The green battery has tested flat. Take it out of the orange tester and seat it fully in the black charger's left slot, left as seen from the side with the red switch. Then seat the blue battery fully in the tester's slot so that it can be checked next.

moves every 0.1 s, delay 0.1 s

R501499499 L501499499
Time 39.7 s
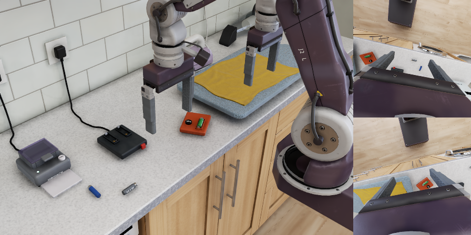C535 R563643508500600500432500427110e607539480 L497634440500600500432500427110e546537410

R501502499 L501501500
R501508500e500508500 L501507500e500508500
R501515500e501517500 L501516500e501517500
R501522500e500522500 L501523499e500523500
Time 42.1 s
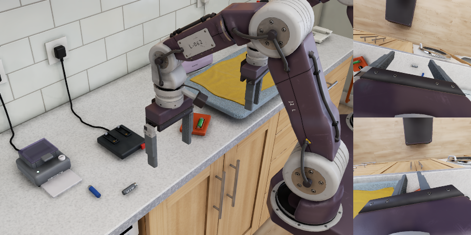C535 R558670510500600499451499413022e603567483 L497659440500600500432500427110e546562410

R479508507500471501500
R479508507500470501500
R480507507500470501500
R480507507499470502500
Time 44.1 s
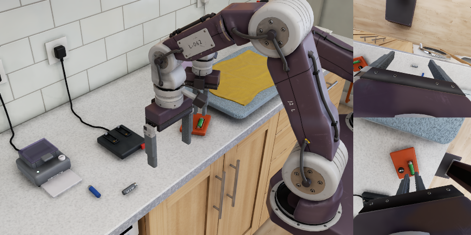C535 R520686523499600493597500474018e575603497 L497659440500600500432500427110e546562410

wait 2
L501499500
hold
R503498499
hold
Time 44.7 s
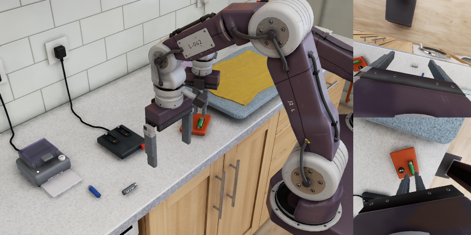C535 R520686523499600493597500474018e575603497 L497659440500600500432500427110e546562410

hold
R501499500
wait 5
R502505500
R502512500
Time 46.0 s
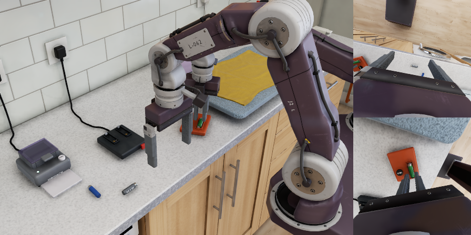C535 R521693523499600493597499474018e575606497 L497659440500600500432500427110e546562410

R501509500
R502505499
R501502500
hold
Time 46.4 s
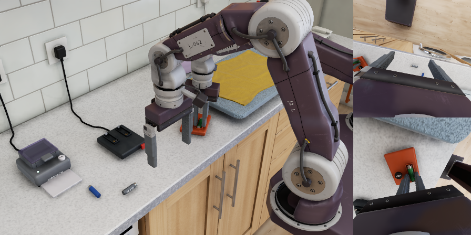C535 R521698523499600493597500474018e574608498 L497659440500600500432500427110e546562410

R501501500500500500491
hold
hold
hold
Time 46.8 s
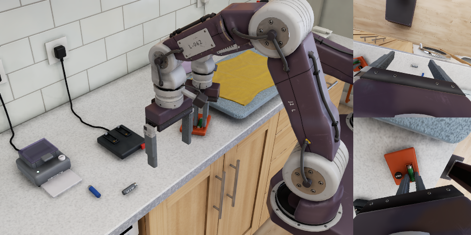C535 R521698523498600494597500474013e574608498 L497659440500600500432500427110e546562410

hold
R501501499500500500496
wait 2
R502499499
R501496499
R501489499499502500500
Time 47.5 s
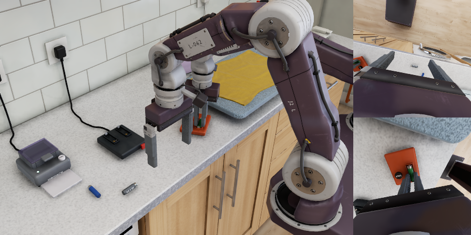C535 R521698523498600494597500474013e574608498 L497659440500600500432500427110e546562410

R500482497500505500500
R497478492500512500500
R493477486501518500500
R489481481501523500500
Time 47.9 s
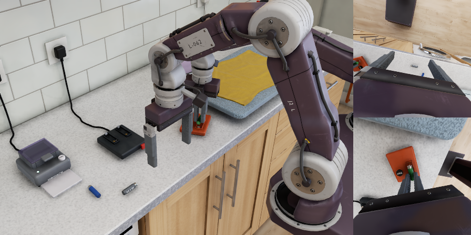C535 R520692521498600494594500466013e575604496 L497659440500600500432500427110e546562410

R486487477500526500500
R484494475500528500500
R484500474500528500500
R485507475499528501500
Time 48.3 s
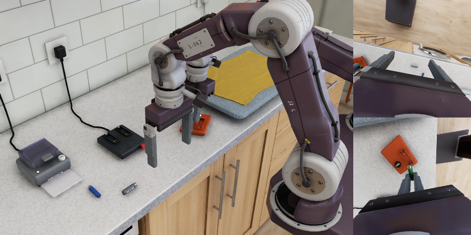C535 R513686511496600496572500430013e572602489 L497659440500600500432500427110e546562410

R486512477499527501500
R489519482500526501500
R492522486500523501500
R496524492499516501500
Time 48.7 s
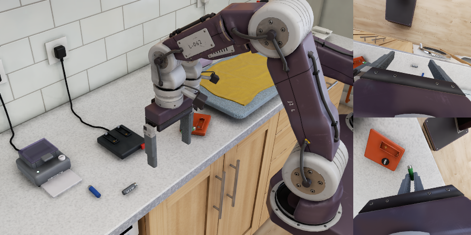C535 R507691503495600498544500410013e569605485 L497659440500600500432500427110e546562410

R498522496499509501500
R500518499
R501513500
R502507500
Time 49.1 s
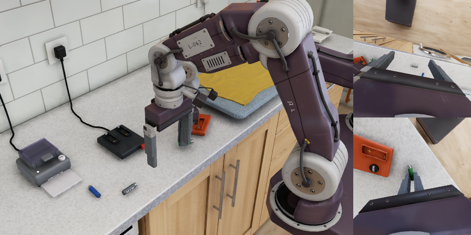C535 R506701501494600498529500404013e567611485 L497659440500600500432500427110e546562410

R502504500
hold
hold
hold
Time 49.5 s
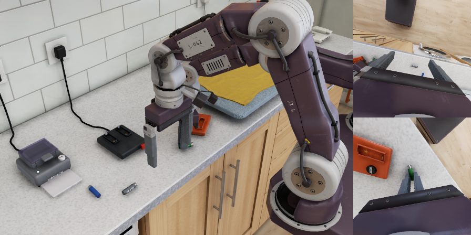C535 R506703501493600498529500404013e567612485 L497659440500600500432500427110e546562410

R502500500500500500510
R502500500500500500507
hold
hold
R501496500
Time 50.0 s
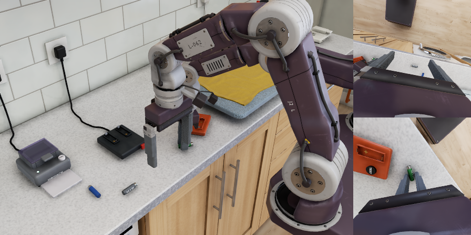C535 R506703501493600498529500404020e567612485 L497659440500600500432500427110e546562410

R501491500
R504482501500501500530 L502501503500498501460
R510472504 L503504509500496502460
R519465508500502499500 L505508519499491503460
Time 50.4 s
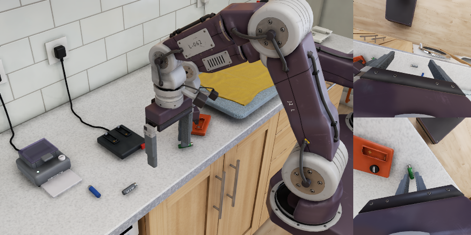C535 R507697501493600498528500404050e569606485 L497660441499600500434499425102e546563411

R530462512500504499500 L506513530499486504460
R539463515500505498500 L507518540499481506460
R545467518500505498500 L507520545500479507500
R548472519500505498500 L508520547501478508500
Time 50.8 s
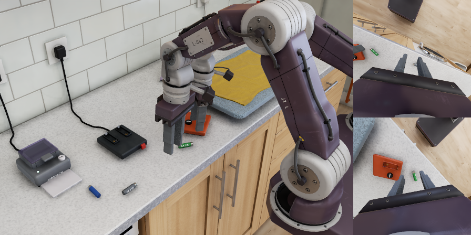C535 R519683506494600498523500403050e576592486 L499666454493600497451494413032e545565417

R550475520500505497500 L508520548502478508500
R551478520500505497500 L508521548502478508500
R551480520500505497500 L507521547503478509500
R552481520501505497500 L507522547503478509500
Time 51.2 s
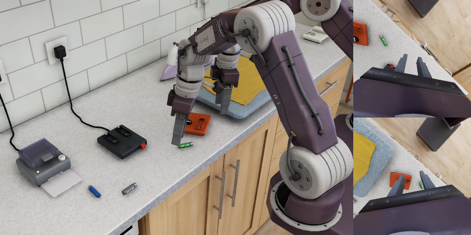C535 R539674515496600499516499401050e590577488 L502675474483598494482491402032e544572432

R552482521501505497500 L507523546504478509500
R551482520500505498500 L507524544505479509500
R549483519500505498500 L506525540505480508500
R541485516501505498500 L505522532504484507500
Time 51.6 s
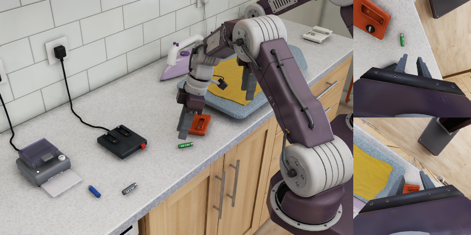C535 R563665524498600500508500400050e607567488 L505686495473596491518496402032e546589450

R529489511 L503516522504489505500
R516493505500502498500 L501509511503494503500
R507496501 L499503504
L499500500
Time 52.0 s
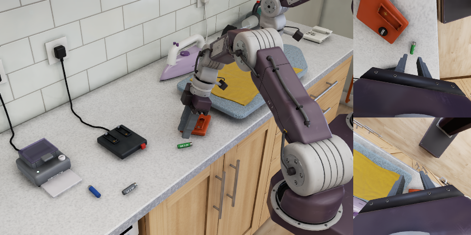C535 R571662528499600500504500400050e611565487 L506691501469595490529499404032e547596455

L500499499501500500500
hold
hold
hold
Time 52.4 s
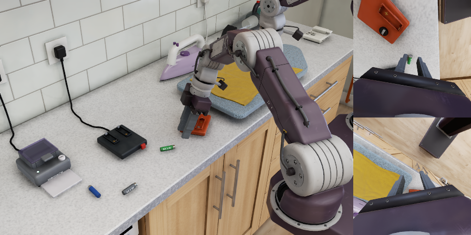C535 R571662528500600500504500400050e611565487 L506691501469595491529500404032e547596455

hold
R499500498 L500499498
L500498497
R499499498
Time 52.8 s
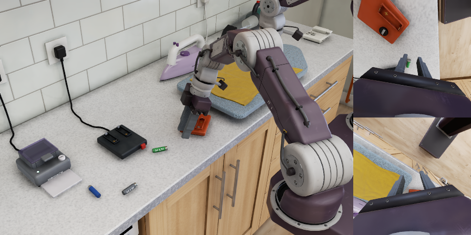C535 R571663528500600500504500400050e611565487 L506691501469595491529500404032e547596455

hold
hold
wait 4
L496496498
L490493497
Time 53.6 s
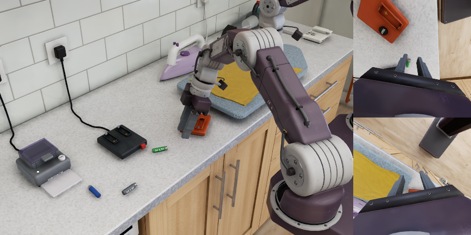C535 R570662528500600500504500400050e611565487 L506691501469595491529500404032e547595455

L479490495
L469491493
L464498492
L466505492
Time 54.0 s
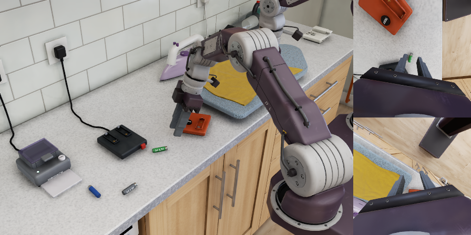C535 R571662528500600500504500400050e611565487 L496687499469595491529500404032e541597453

L475508494
L485507496
L494504498
L498500499
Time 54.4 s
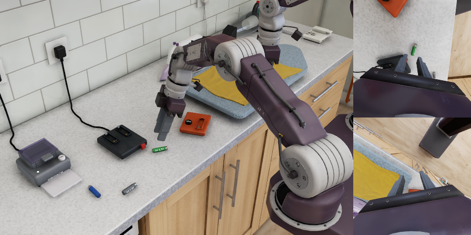C535 R570662528500600500504500400050e611565487 L486691497470595491529500404032e537601453

hold
hold
hold
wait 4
L500504497
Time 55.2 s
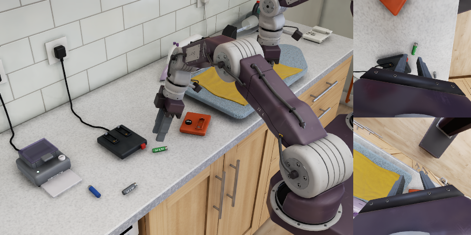C535 R570662528500600500504500400050e611565487 L486691497469595491529500404032e537601453

L499510496
L498517495
L498521496500501500500
L499519497
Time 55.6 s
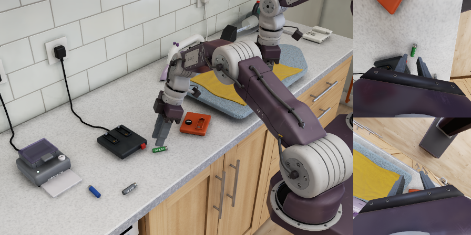C535 R570662528500600500504500400050e611565487 L485697496469595491528500404032e535604453

L500515498
L501509499
L501505499
hold
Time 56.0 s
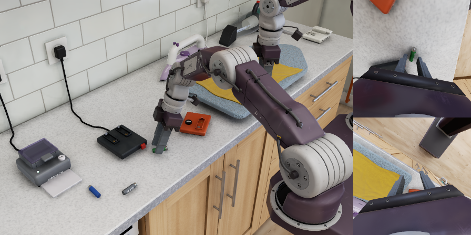C535 R570662528500600500504500400050e611565487 L485702496469595491528500404032e535606454

L501500499
hold
hold
L500499499
L500499499500500500478
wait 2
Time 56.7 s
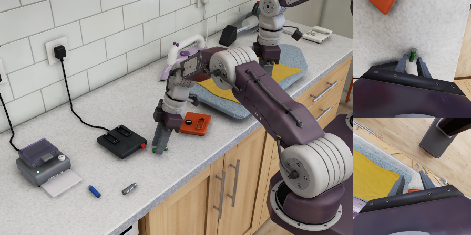C535 R570662528500600500504500400050e611565487 L485703496469595491528500404032e535606454

hold
L501499499500500500497
L501499499500500500497
L500499499500500501497
L500499499500500501497
L501499499500500500497
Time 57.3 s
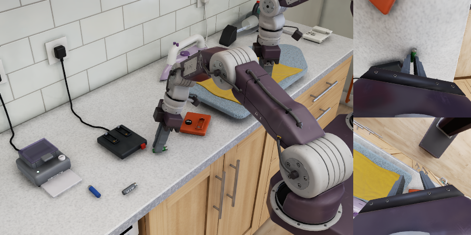C535 R570662528500600500504500400050e611565487 L485703496468594491528500404013e535606454

L501499499500500500497
L500499499500500500497
L500498499500500500497
L500495499500500500497
L500488499501502500497
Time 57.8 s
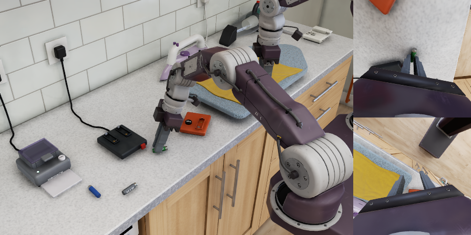C535 R570662528500600500504500400050e611565487 L485702496469594490528500404013e535606454

L498481499501504500497
L492474501502511501497
L485469503502518501497
L476469505503523502497
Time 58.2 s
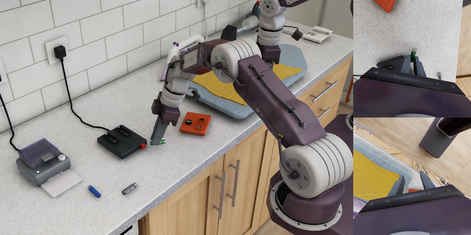C535 R571662528500600500504500400050e611565487 L483694497467594496517502401013e535601452

L470473506503526504497
L465479507503528506497
L462484508503528507497
L460489509503527508497
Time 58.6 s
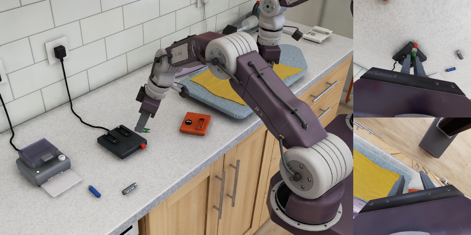C535 R570662528500600500504500400050e611565487 L469684500463592513479506402013e531594446

L460493509503527509497
L461499509503526510497
L464503508502524511497
L473504506502518509497
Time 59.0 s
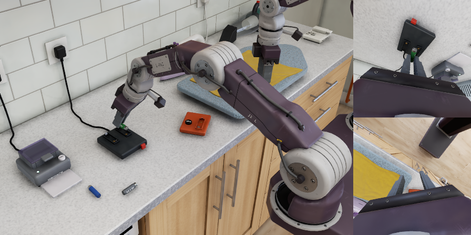C535 R570662528500600500504500400050e611565487 L451682504460586533440503420013e522601441

L483504503501511506497
L493502502501505503505
hold
hold
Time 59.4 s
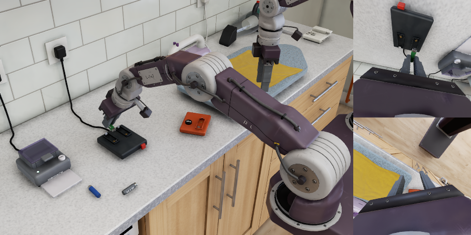C535 R570662528500600500504500400050e611565487 L446684506460583538432500427012e519604440

hold
L501499499
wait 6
L502499500
hold
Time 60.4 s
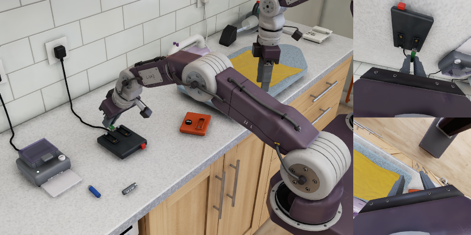C535 R570662528500600500504500400050e611565487 L446684506460583538432500427012e519604440

hold
L501498499
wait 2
L500504499
L499509499500501501500
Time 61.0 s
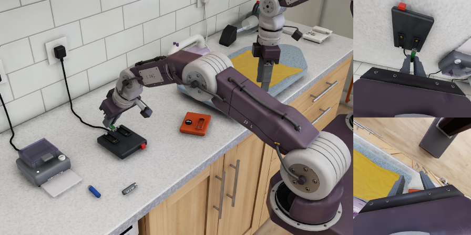C535 R570662528500600500504500400050e611565487 L447684506460583538432500427012e519604440

L498512499
L499512499
L500510499
L501509499
